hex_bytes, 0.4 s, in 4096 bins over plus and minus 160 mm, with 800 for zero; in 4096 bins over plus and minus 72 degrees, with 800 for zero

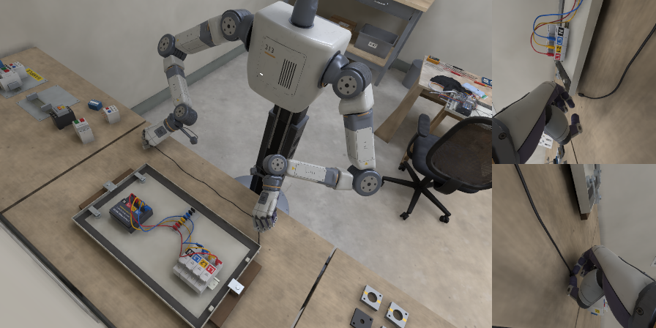R -277 939 858, -49 79 38, -61 0 -79, 0, tips 18 35 106, 19 55 108, 6 44 72, -10 41 64, -21 39 58. L 206 895 475, 45 79 -42, 69 0 72, 5, tips 17 -32 107, 18 -61 108, 6 -44 74, -10 -40 66, -21 -39 60. Base. Camera 942, 11 76 64, 99 -14 0

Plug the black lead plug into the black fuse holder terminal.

800800800800800800FFF8068367DD7FF7D37D58028017C68008017DE8078137EA800800800800800800F1A800800800800800800800800800800800800800800800800800800
